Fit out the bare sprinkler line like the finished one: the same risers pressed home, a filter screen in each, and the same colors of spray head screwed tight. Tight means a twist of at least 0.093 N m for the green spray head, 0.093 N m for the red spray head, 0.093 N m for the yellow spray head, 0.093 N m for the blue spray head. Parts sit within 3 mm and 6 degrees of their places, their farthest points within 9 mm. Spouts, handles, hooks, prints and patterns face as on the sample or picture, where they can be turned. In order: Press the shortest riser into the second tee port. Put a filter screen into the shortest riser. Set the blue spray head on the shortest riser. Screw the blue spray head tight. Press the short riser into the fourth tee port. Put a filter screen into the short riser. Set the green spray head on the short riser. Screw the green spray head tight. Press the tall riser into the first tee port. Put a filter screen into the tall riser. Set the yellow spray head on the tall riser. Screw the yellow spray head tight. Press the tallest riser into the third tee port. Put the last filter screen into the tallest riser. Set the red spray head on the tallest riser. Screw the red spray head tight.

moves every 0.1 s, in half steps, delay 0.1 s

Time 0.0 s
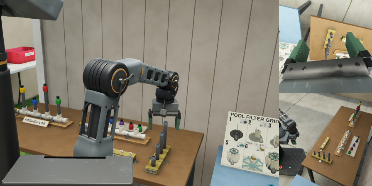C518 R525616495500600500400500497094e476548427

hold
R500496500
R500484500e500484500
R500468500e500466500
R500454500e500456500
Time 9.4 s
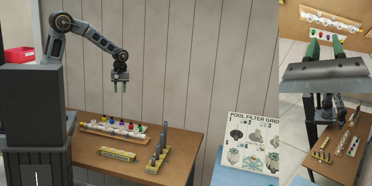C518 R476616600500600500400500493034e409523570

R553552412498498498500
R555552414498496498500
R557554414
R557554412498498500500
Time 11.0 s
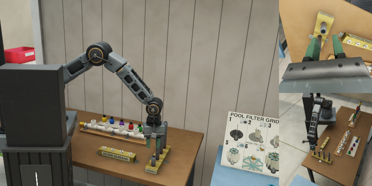C518 R519660533500600500401500486034e455554547

R502518498500500500500
hold
hold
R500500502
R502502504
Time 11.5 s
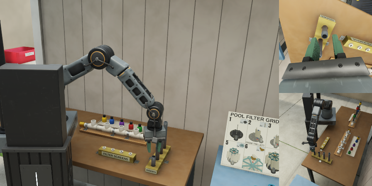C518 R519663532500600500401500486034e457557546

R503510512
R504520520
R503534516
R501542506
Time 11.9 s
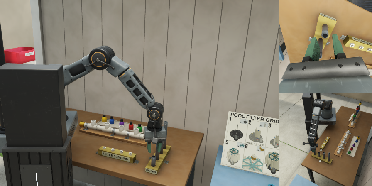C518 R520666534500600500401500486034e458559547

R500546500
R500544500
R500540500
R500532500
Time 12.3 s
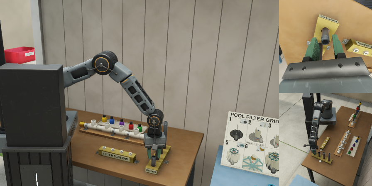C518 R520675535500600500401500486034e461565547

R500516500
hold
hold
R500500500500500500466
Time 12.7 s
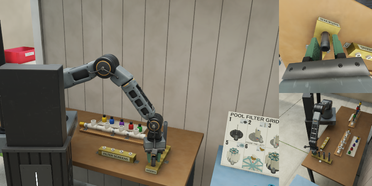C518 R520679535500600500401500486034e463567547

hold
hold
hold
hold
hold
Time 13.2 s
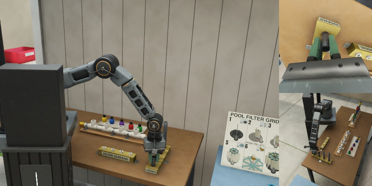C518 R520679535500600500401500486020e463567547

hold
hold
R500472500
R500442500
R500416502
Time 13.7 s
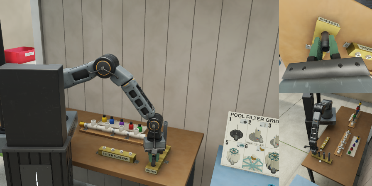C518 R520677535500600500401500486020e462566547

R493410509
R477420532500494500500
R457442559500486500500
R441466581500480500500
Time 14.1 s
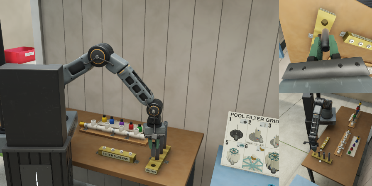C518 R518660538501600500401501485020e455554550

R434484589500476502500
R432492593500476502500
R432494593500476500500
R432494593500476500500
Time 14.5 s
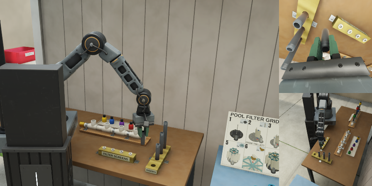C518 R505655556500600500405500469020e447543559

R432494591502476500500
R434492591502476502500
R434492593500476502500
R434494593500476500500
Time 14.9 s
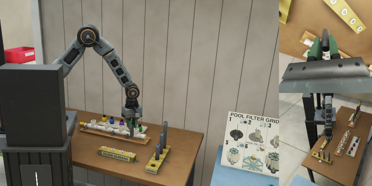C518 R491653575501600500412500453020e439536568

R434494593502476500500
R434492591502476500500
R434492593500476500500
R434494593500474502500
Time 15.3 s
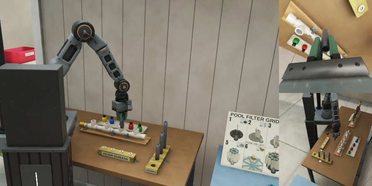C518 R477652594501600500421500438020e431532577

R436494593502476502500
R436494591502476502500
R439496587502478500500
R448506574502482500500
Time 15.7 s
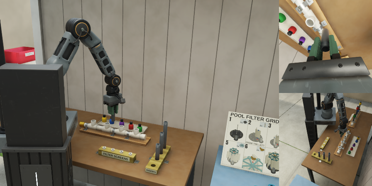C518 R463651614500600499433500425020e424531585

R461520557502486500500
R481528535
R493528515
R500518504500500500500
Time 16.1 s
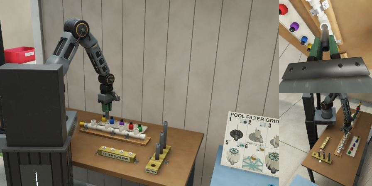C518 R454654626500600500442500419020e422533592

hold
hold
hold
R502516502
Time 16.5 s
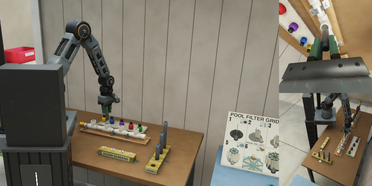C518 R454656626500600500442500419020e423534594

R502532504
R502536504
R500532502
R498528500
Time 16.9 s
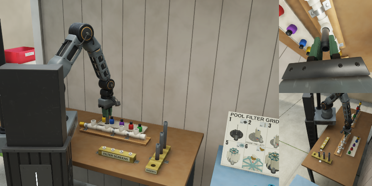C518 R455662627500600500442500419020e426537597

R500528500
R500524500
R500518500
R500516500
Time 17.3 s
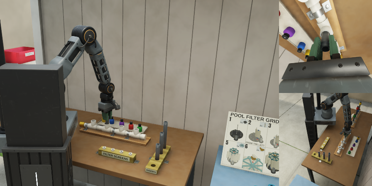C518 R454667627500600500442500419020e428541600

R500522500
R500528500
R500532500
hold
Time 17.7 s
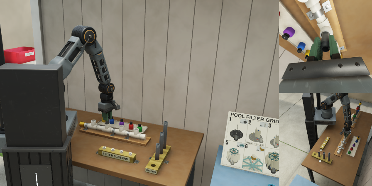C518 R454668627501600500442500419020e429541600

R500530500
hold
hold
R500514500
R500502500500500502510
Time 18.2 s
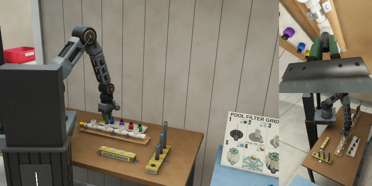C518 R454668627501600500442500419020e429542601

R500500500
hold
hold
hold
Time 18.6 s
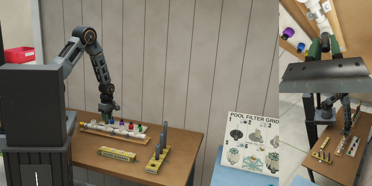C518 R454668627500600500442500419030e429542600

hold
R500474500
R500448498500498500500
R499428486500496498500
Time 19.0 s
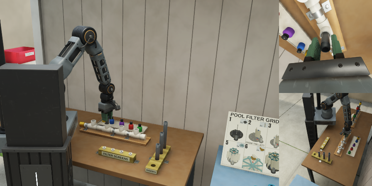C518 R455666627500600500442500419030e428540599

R500428470500494500500
R501450440500492500500
R501480412500490500500
R502504398500490500500
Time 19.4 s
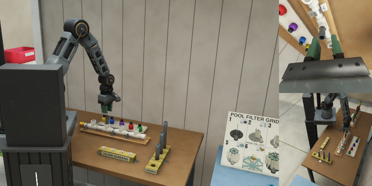C518 R455652620500600500445500416030e421531589

R503516396498490500500
R502528398498488500500
R502536400498488500500
R504544404498488500500
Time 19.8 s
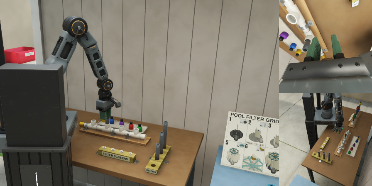C518 R455655599500600500452501412030e423529579

R504550408498490500500
R501554412500490500500
R501554418500490500500
R501554436498492500500
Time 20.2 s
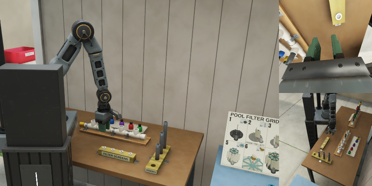C518 R456665579500600501459500409030e434533573

R501552458498494500500
R502544478
R503532492
R502516500
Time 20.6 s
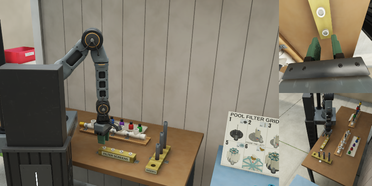C518 R456676569500600500463500407030e445541568

hold
hold
hold
R502516498500500500500
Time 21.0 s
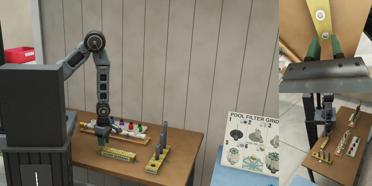C518 R457678569500600500463500407030e447543568

R504530498
R504534498
R502528500
R500516500
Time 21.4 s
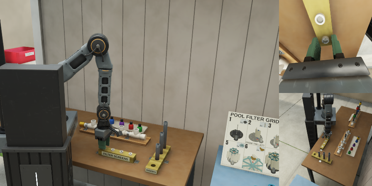C518 R457683569500600500463500407030e451548568

hold
hold
R500500500500500498485
hold
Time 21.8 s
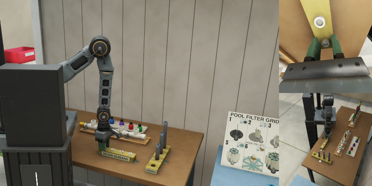C518 R457685569500600500463500407030e453550568

R500500500500500500500
hold
hold
hold
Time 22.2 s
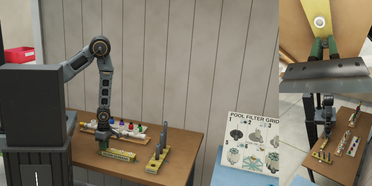C518 R457685569500600500463500407017e453550568

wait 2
R500474500
R500446500
R500422500
R500414506
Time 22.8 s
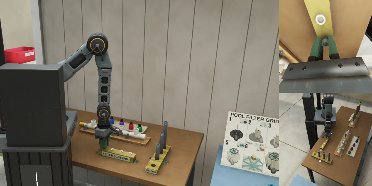C518 R457679569500600500463500407017e448545568

R498414526500498500500
R496422550500494500500
R496442576500490500500
R496462596500488502500
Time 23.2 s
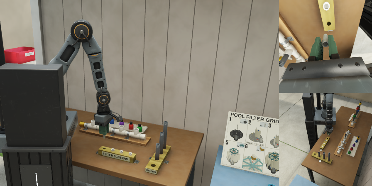C518 R457661574501600500464500407017e430531569

R497472606500488502500
R497472608502486500500
R495472608502486500500
R495474608502486500500
